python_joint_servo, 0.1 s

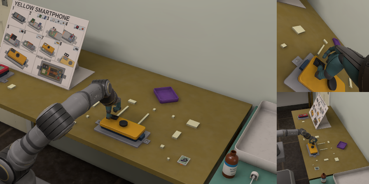R joints -90 -38 -90 111 -53 38 21, 506 -96 46, 2 0 -100, 100 0 2, 17, tips 14 19 90, 16 60 92, 5 36 61. Torso joints 384. Base. Camera -620 -791 991, 75 39 -53, 49 -87 6
arm.servo_j([-1.574, -0.655, -1.566, 1.931, -0.920, 0.656, 0.371])
arm.gripper.move(0.017)
arm.move_thumb(0.014, 0.019, 0.090)
arm.move_index(0.016, 0.060, 0.092)
arm.move_middle(0.005, 0.036, 0.061)
torso.move(0.384)
base.move(0.000, 0.000, 0.000)

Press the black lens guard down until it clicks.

arm.servo_j([-1.568, -0.648, -1.586, 1.959, -0.989, 0.537, 0.431])
arm.move_thumb(0.014, 0.019, 0.091)
arm.move_index(0.015, 0.060, 0.091)
arm.move_middle(0.005, 0.036, 0.062)
